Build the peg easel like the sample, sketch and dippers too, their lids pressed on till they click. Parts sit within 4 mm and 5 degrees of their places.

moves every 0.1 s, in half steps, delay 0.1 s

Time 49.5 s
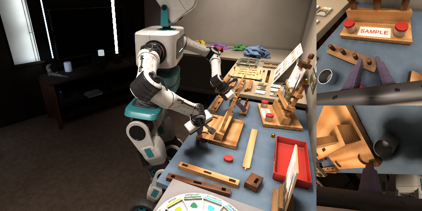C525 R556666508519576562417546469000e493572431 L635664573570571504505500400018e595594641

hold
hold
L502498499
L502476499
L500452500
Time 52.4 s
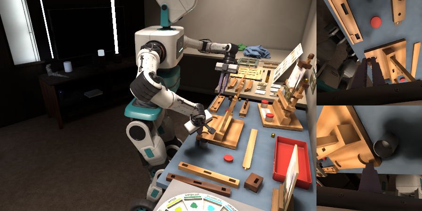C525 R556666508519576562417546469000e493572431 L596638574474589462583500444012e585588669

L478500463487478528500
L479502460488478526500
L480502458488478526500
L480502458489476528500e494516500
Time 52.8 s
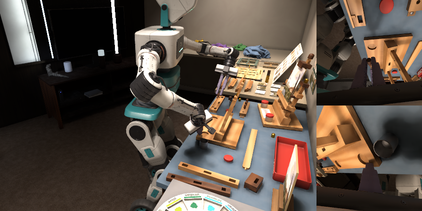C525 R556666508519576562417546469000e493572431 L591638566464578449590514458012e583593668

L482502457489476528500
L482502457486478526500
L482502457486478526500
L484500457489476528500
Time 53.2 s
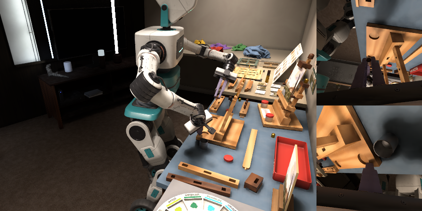C525 R556666508519576562417546469000e493572431 L586638556459564435591530472012e581597668

L484500457489476528500
L485502459489476528500
L485502459491476527500
L485500459490478525500
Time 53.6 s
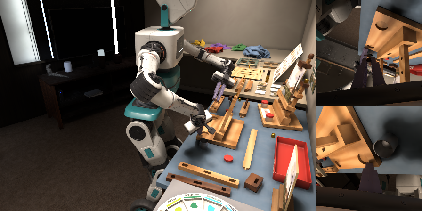C525 R556666508519576562417546469000e493572431 L583638547460549423587548485012e578603667

L485500460490478525500
L486502462491476527500
L488504462491476527500
L488504462491476527500
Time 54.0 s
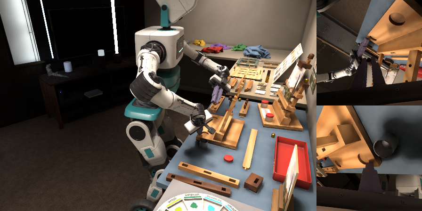C525 R556666508519576562417546469000e493572431 L579638539466536413577564496012e573609666

L488502462493476529500
L488502464493476529500
L489504466493476527500
L489506466495474526500
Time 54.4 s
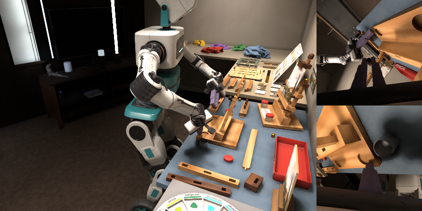C525 R556666508519576562417546469000e493572431 L576639530476524406561579504012e569615665

L489506466495474528500
L491504467495476528500
L492506469495476528500
L491506467497476528500
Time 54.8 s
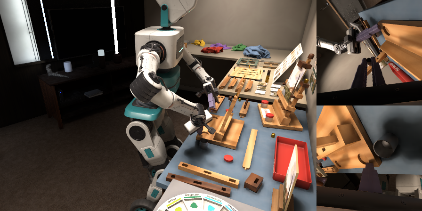C525 R556666508519576562417546469000e493572431 L574640523490516402541590511012e567619662

L491504467497476528500e547478473
L493506473497478526500e543480468
L498508484498486517500
hold
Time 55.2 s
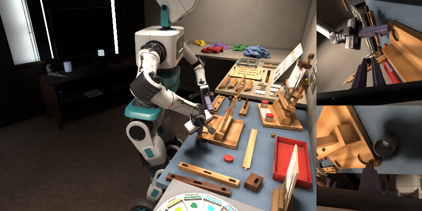C525 R556666508519576562417546469000e493572431 L571641517504513401520597513012e575615656

L502502499
hold
L499502498501500502500
L496504486499490513500
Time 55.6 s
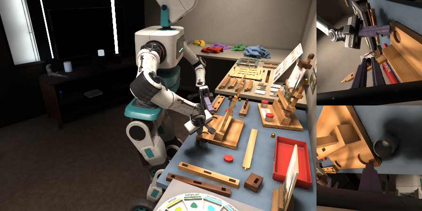C525 R556666508519576562417546469000e493572431 L571641517505513401519597514012e575615656

L493506475498480523500
L492508471499476527500
L490510472498476530500
L492510471498476530500
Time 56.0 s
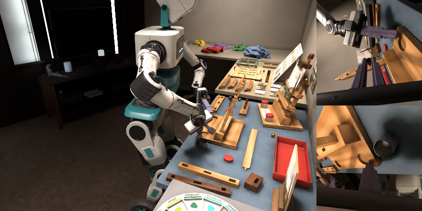C525 R556666508519576562417546469000e493572431 L569642511519513403497599513012e574620648

L497510472497478528500
L513512472499484519500
L528512472499490511500
L524508481
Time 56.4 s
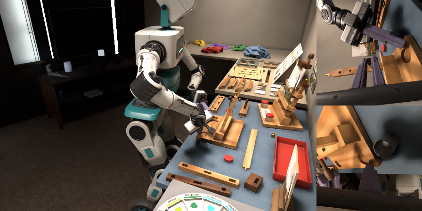C525 R556666508519576562417546469000e493572431 L571644504529515405480598510012e571626640

L509504495501498502500
hold
L502502499
hold
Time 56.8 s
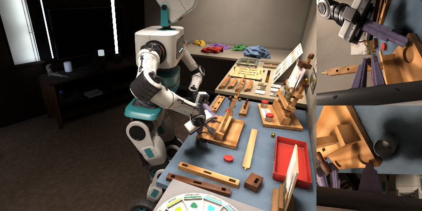C525 R556666508519576562417546469000e493572431 L572645504530516406480597510012e571626640

L507504496
L513508494502500501500
L517508493
L516506491500498500500
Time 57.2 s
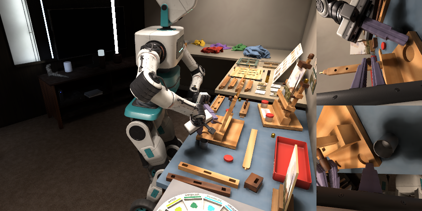C525 R556666508519576562417546469000e493572431 L574646503529516406479597511012e572625639

L516504491500496500500
L521506492e508496490
L528508490502496499500
L530508490
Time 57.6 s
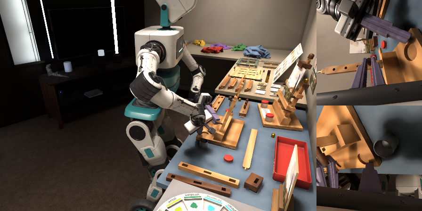C525 R556666508519576562417546469000e493572431 L576646502530516406479597510012e572625638

L530508488
L530508490
L525508491
L519506495
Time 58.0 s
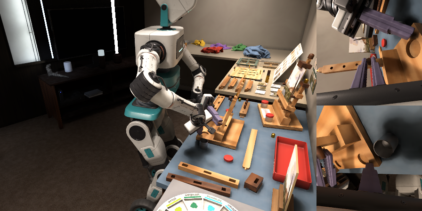C525 R556666508519576561417546469000e493572431 L579647501530516406479597510012e573625637

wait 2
L512504499
L508504500502494499515
L506502500
hold
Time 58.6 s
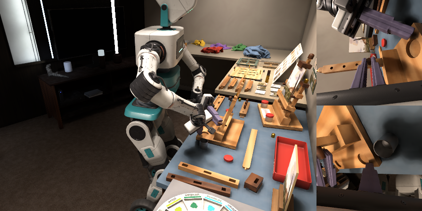C525 R556666508519576562417546469000e493572431 L579647501531517406479597510012e573625636

L506502500500498500500
hold
hold
L499502502
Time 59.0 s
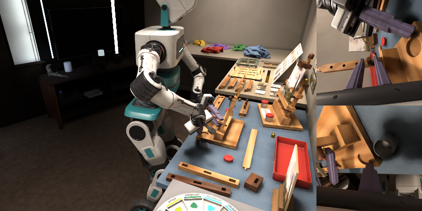C525 R556666508519576562417546469000e493572431 L580647501532516407479597510027e572625637

L486498516
L472492534501500502508
L469488548501498504500
L477486554502496508500
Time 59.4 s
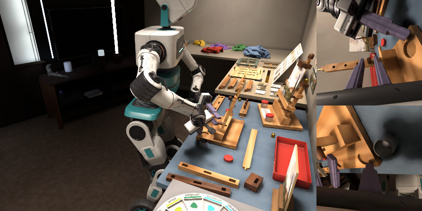C525 R556666508519576562417546469000e493572431 L575646506532517407478597510027e571625643

L503486559506490515500e508478545
L527488563509484525500e520466544
L540488564510482530500
L540488564510482530500
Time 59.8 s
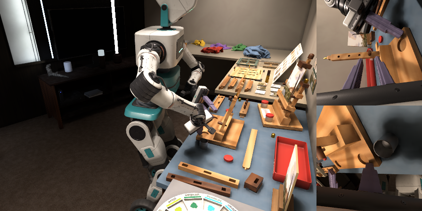C525 R556666508519576562417546469000e493572431 L577642520537527411464592512035e574618653

L538488564510482528500
L540488564510482528500
L542492563510482530500
L544494563510482530500
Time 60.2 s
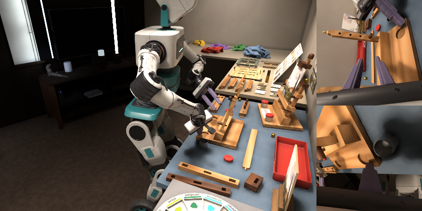C525 R556666508519576562417546469000e493572431 L585639535541542419442581513035e576608663

L545496560510482530500e517438539
L549500559510482530500
L552504556510484530500
L554508556510484530500
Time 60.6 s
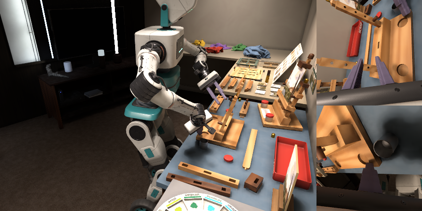C525 R556666508519576562417546469000e493572431 L595639549540557428424564509035e579595672

L558510555512482530500
L561512552512482530500
L563516549510482530500
L567520550510482530500
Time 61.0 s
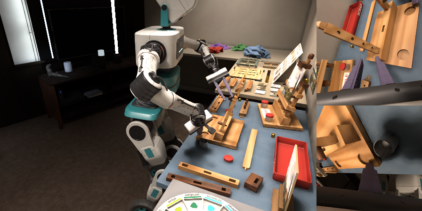C525 R556666508519576562417546469000e493572431 L608640561534571439411545502035e579584677

L569522548510482530500
L570522545510482530500
L572524545510482530500
L572524545510482530500
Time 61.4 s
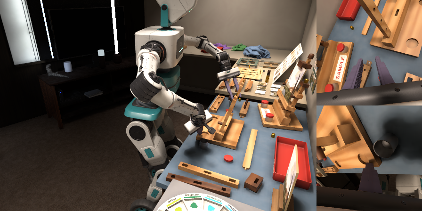C525 R556666508519576562417546469000e493572431 L624645571524582448403523492035e582580675

L570524545512482530500
L567526540512484528500
L549536528508488521500
L527540518505492511500
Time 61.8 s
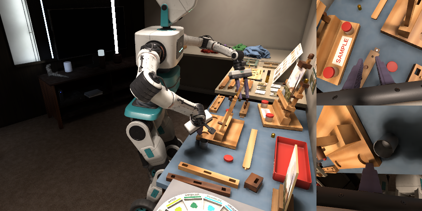C525 R556666508519576562417546469000e493572431 L638650581511590457402503481035e587581668

L513528509
hold
hold
hold
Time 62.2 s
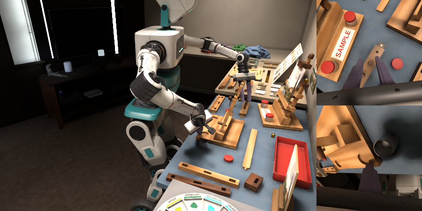C525 R556666508519576562417546469000e493572431 L641655582509591459402500479035e587582667

hold
hold
L500518500e500498500
L501532502500498500500
L501536502
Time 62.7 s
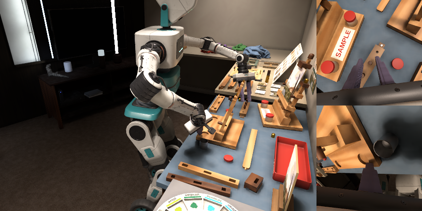C525 R556666508519576562417546469000e493572431 L640657583509591459402500478035e587582667

L500534500
L501528498
L502524499
L502516499
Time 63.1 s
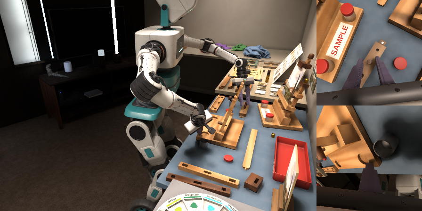C525 R556666508519576562417546469000e493572431 L640664583510591459403500478035e587585666

hold
hold
L502500499500500500464
hold
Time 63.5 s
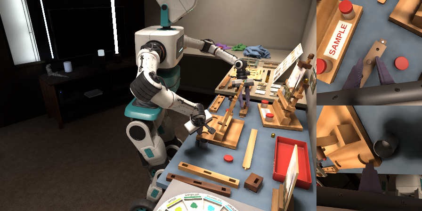C525 R556666508519576562417546469000e493572431 L641665583510591459403500478035e587585666

hold
hold
hold
hold
L500498500
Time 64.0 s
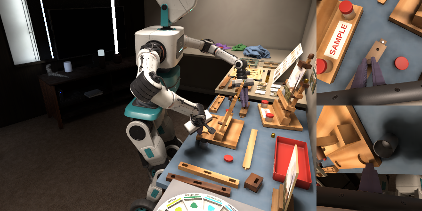C525 R556666508519576562417546469000e493572431 L641665583510591459403500478012e587585666

L500478500
L501454498
L497442495498504494500
L490446492498506486500
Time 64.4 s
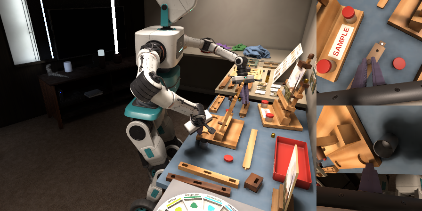C525 R556666508519576562417546469000e493572431 L640656582511590458402502479012e587582668

L483472490498510478500
L477496485497512472500
L473508482496514470500
L473508482496514468500
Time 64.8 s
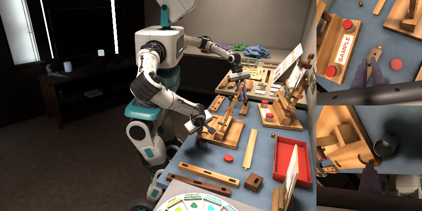C525 R556666508519576562417546469000e493572431 L635653580526585455403522487012e582581675

L472506481496514468500
L470504479496514468500e478508520
L467502478496514468500
L465500476496516468500
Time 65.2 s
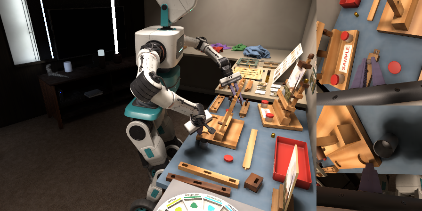C525 R556666508519576562417546469000e493572431 L628653575541575449411545496012e577584679

L464496472496516468500
L461494471496514468500
L459492470495514466500
L456490468495514466500
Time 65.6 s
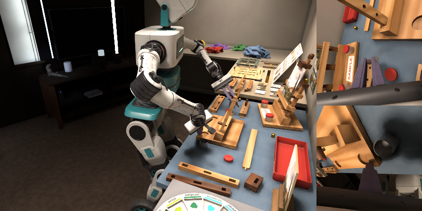C525 R556666508519576562417546469000e493572431 L619652569552562441425566503012e572591681

L453486465495514466500
L453486463497514466500
L453486463497514466500
L451484465496514468500e483536490
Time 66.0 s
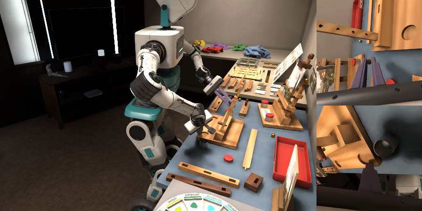C525 R556666508519576562417546469000e493572431 L608649562559546433445583508012e567601679

L449484464496514468500
L449486464496514468500
L451486463496514468500
L457488464496514468500
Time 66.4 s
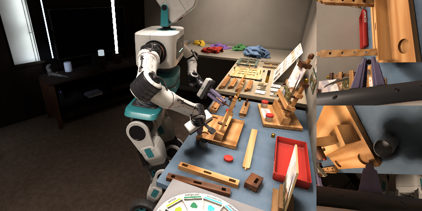C525 R556666508519576562417546469000e493572431 L596645554561529426467594510012e562609677

L482496465498510476500
L511504470499506488500
L518502481
hold
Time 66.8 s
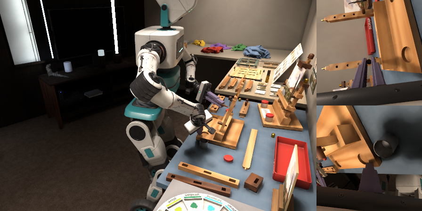C525 R556666508519576562417546469000e493572431 L595645548559520422479597510012e562613673

L502502499500500500500
hold
hold
hold
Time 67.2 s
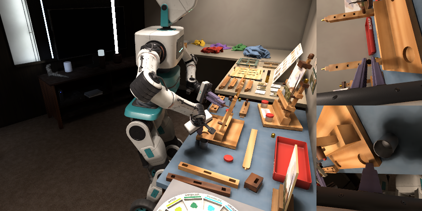C525 R556666508519576562417546469000e493572431 L595645548559520422479597510012e562613673

hold
hold
L500502500
hold
L502502499
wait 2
L509504495
L517506493499500498500
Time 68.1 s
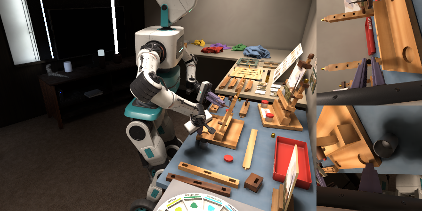C525 R556666508519576562417546469000e493572431 L596645548560520422479597510012e562614673

L516506491
L517506493
L519506493
L521506492502498499500
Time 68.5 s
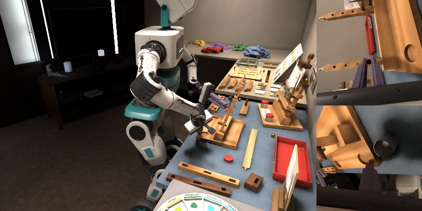C525 R556666508519576562417546469000e493572431 L599646546559519422480598509012e563614671

L524508489
L528508488e515502486
L528508490e517500485
L527508491501496502500
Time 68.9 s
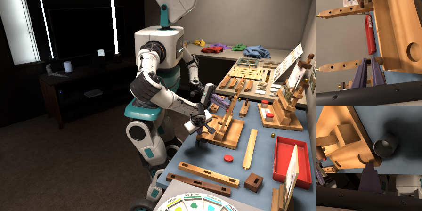C525 R556666508519576562417546469000e493572431 L602647544560519422481598510012e565614669

L521506492
hold
L519506495502498499500
hold
hold
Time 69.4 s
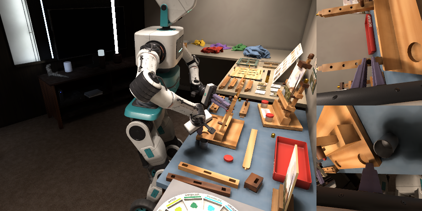C525 R556666508519576561417546469000e493572431 L602647544559520422480598509012e565614669

L514504496
L506502500502496499515
hold
L506502500
